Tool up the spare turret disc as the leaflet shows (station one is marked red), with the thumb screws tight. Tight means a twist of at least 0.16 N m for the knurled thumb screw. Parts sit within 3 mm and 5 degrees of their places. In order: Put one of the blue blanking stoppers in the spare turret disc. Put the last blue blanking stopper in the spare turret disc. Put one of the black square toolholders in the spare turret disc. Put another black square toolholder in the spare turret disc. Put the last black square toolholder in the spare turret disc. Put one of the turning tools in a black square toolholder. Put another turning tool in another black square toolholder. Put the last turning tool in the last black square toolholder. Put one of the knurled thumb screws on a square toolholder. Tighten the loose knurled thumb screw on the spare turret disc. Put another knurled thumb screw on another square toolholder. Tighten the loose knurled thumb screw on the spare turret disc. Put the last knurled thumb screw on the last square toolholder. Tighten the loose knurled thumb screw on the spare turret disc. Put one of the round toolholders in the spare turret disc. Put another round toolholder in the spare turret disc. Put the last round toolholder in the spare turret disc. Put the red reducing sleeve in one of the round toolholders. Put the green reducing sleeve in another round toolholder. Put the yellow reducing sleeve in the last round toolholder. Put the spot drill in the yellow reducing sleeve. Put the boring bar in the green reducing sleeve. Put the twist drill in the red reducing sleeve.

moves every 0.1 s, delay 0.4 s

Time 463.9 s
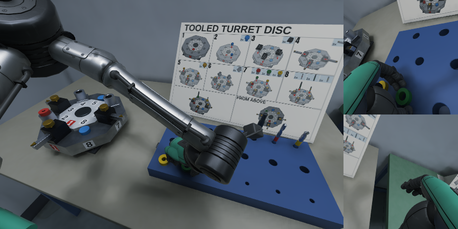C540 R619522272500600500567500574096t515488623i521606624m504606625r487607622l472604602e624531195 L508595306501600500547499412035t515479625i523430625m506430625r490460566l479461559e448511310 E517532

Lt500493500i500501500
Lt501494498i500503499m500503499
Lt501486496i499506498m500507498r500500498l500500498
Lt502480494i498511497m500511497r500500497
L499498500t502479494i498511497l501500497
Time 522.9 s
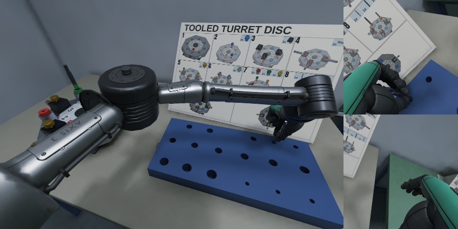C540 R619522272500600500567500574096t515488623i521606624m504606625r487607622l472604602e624531195 L580588326499600500447500415002t516463624i524447624m507444625r490460562l479461557e481536306 E517532

L486467501500499500500e487482504
L469471503500498500500e471486511
L451479506500496500500e454491516
L437488508500495500500e443495517
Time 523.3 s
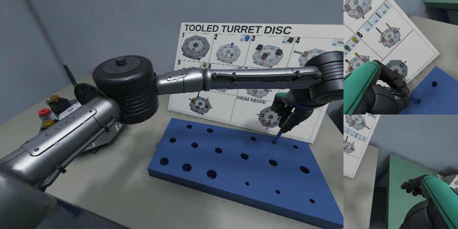C540 R619522272500600500567500574096t515488623i521606624m504606625r487607622l472604602e625531195 L580576326500600500446500416002t516463624i524447625m507444625r490459560l478460555e481531306 E517532

L432490509500494500500e438496513
L431491508500495500500e436498508
L432491507500495501500e437500503
L432491508499495501500e438499497
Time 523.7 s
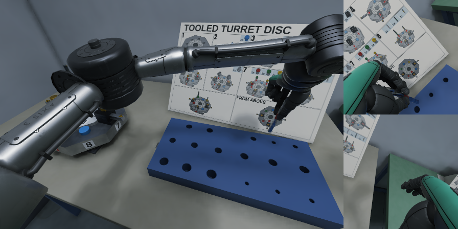C540 R619522272500600500567500574096t515488623i521606624m504606625r487607622l472604602e624531195 L565566328500600501450501414002t516463624i524447625m507444625r490459560l478460555e464526312 E517532

L432490508499494501500
L431490508500494501500
L431491508500495501500
L431491508500495501500e440503475
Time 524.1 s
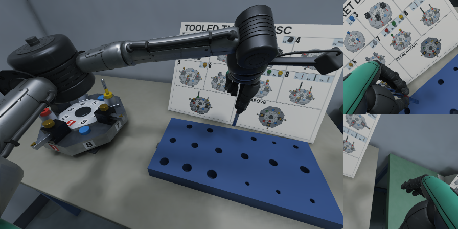C540 R619522272500600500567500574096t515488623i521606624m504606625r487607622l472604602e625531195 L538562331501600502456502410002t516463624i524447625m507444625r490459560l478460555e439525313 E517532

L431491508500495501500e442502469
L432491508500495500500
L432491508499495500500
L432491508499494500500
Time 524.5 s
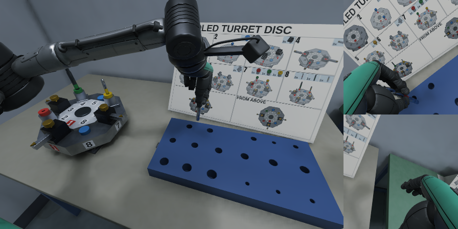C540 R619522272500600500567500574096t515488623i521606624m504606625r487607622l472604602e625531195 L511559334501600502463502407002t516463624i524447625m507444625r490459560l478460555e414527306 E517532

L432490508500494501500
L432491508500495501500
L432491508500495501500
L432490508500495500500
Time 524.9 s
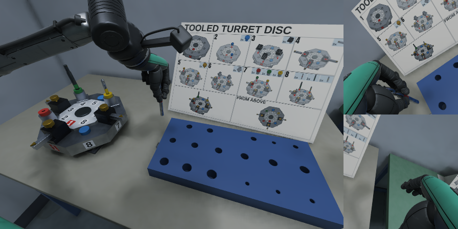C540 R619522272500600500567500574096t515488623i521606624m504606625r487607622l472604602e625531195 L483555337501600502470502405002t516463624i524447625m507444625r490459560l478460555e393530291 E517532

L432490508500495500500
L433490508500495500500
L433490508500494500500e489507467
L433490508501494500500e492509472
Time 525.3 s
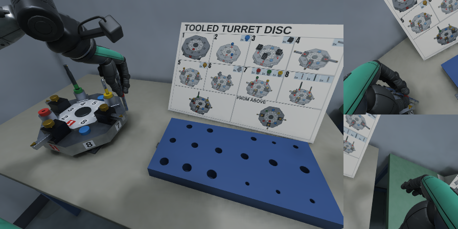C540 R619522272500600500567500574096t515488623i521606624m504606625r487607622l472604602e625531195 L456551340501600503477503403002t516463624i524447625m507444625r490459560l478460555e380534272 E517532

L432490508501495501500
L432490508500495501500
L433491508500495500500
L436495508501494500500
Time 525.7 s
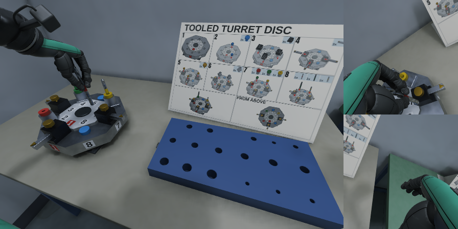C540 R619522272500600500567500574096t515488623i521606624m504606625r487607622l472604602e625531195 L429547344501600503484503401002t516463624i524447625m507444625r490459560l478460555e375536257 E517532

L441503507501495500500
L456513505500496501500e499504492
L476522503e499506490
L493521501
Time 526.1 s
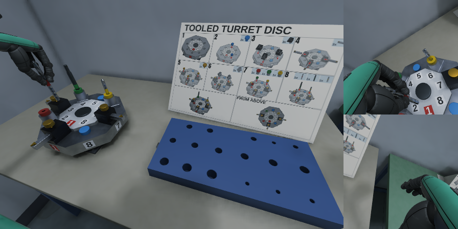C540 R619522272500600500567500574096t515488623i521606624m504606625r487607622l472604602e625531195 L401544347501600504491504400002t516463624i524447625m507444625r490459560l478460555e374538251 E517532

L499511500
hold
hold
hold
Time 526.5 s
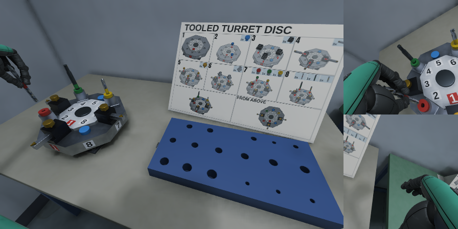C540 R619522272500600500567500574096t515488623i521606624m504606625r487607622l472604602e625531195 L386550349501600504496504400002t516463624i524447625m507444625r490459560l478460555e374539247 E517532

L501500500502500501500
L502501501504500504500
L502502501505500507500
L501503500505500507500
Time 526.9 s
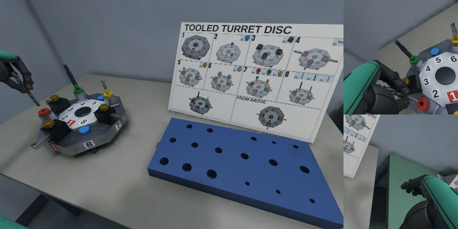C540 R619522272500600500567500574096t515488623i521606624m504606625r487607622l472604602e625531195 L386552349500600504496504400002t516463624i524447625m507444625r490459560l478460555e374539247 E517532

L501504500504500505500
L501505500502500503500
L500506500
L500506500
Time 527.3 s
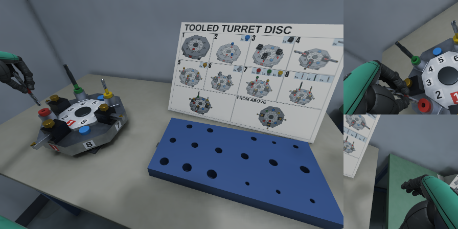C540 R619522272500600500567500574096t515488623i521606624m504606625r487607622l472604602e625531195 L386552349493599510495510401002t516463624i524447625m507444625r490459560l478460555e374539244 E517532

L500505500
L500505500
L500505500
L500506500
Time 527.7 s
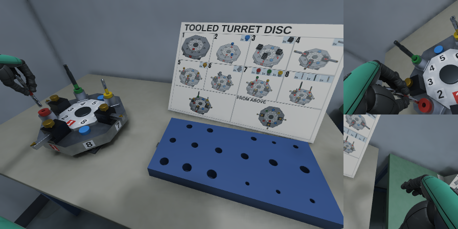C540 R619522272500600500567500574096t515488623i521606624m504606625r487607622l472604602e625531195 L386555349490599512495511401002t516463624i524447625m507444625r490459560l478460555e374540243 E517532

L500506500
L500505499
L500499500
hold
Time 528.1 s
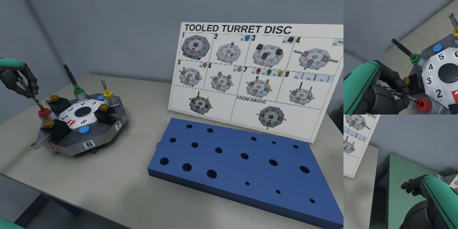C540 R619522272500600500567500574096t515488623i521606624m504606625r487607622l472604602e625531195 L386557349490599512495511401002t516463624i524447625m507444625r490459560l478460555e374540242 E517532

hold
hold
L500499499
hold
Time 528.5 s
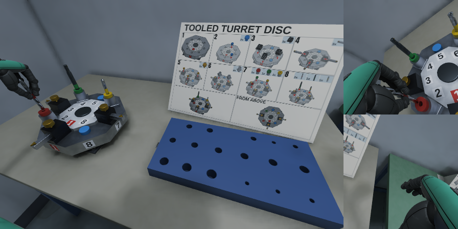C540 R619522272500600500567500574096t515488623i521606624m504606625r487607622l472604602e625531195 L386557350490599512495511401002t516463624i524447625m507444625r490459560l478460555e374540242 E517532

L500499499
L500494500
L500487500
L500483500
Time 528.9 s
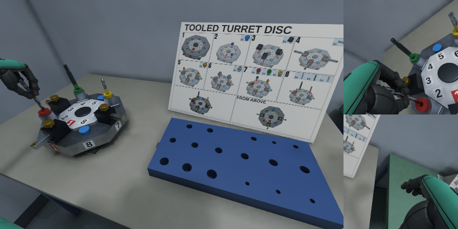C540 R619522272500600500567500574096t515488623i521606624m504606625r487607622l472604602e625531195 L386557349490599512495511401002t516463624i524447625m507444625r490459560l478460555e374540242 E517532

L500484499
L500490500
L500495500
hold
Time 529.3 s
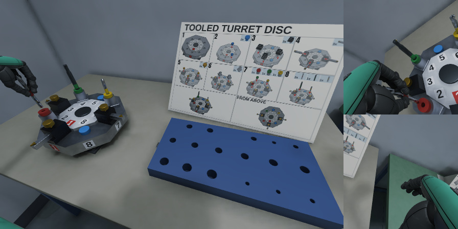C540 R619522272500600500567500574096t515488623i521606624m504606625r487607622l472604602e625531195 L386553349490599512495511401002t516463624i524447625m507444625r490459560l478460555e374539243 E517532

hold
hold
L500501500499500499500
L500503500496500498500
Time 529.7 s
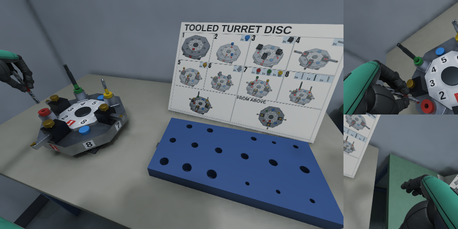C540 R619522272500600500567500574096t515488623i521606624m504606625r487607622l472604602e625531195 L386551349490599512495511401002t516463624i524447625m507444625r490459560l478460555e374539244 E517532

L500505500494500497500
L500505500494500496500
L501506500495500497500
L500506500496500498500
L500506500
L500505500
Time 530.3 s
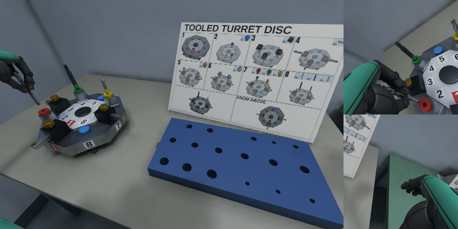C540 R619522272500600500567500574096t515488623i521606624m504606625r487607622l472604602e625531195 L386552349493600506495506400002t516463624i524447625m507444625r490459560l478460555e374538246 E517532

L500505500
L500505500
L500505499
L500505499
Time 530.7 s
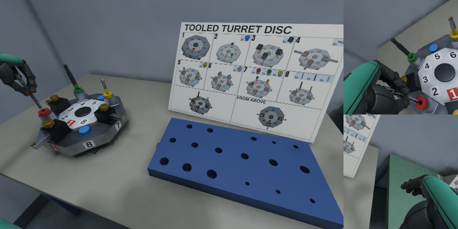C540 R619522272500600500567500574096t515488623i521606624m504606625r487607622l472604602e625531195 L386555349496600502495502400002t516463624i524447625m507444625r490459560l478460555e374538247 E517532

L500505500
L500506500
L500506500
L500505500
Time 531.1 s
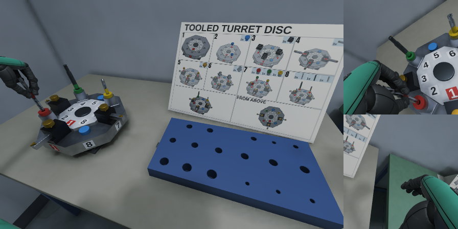C540 R619522272500600500567500574096t515488623i521606624m504606625r487607622l472604602e625531195 L386557349496600502495502400002t516463624i524447625m507444625r490459560l478460555e374538246 E517532

L500505500
L500505500
L500506499
L500505500
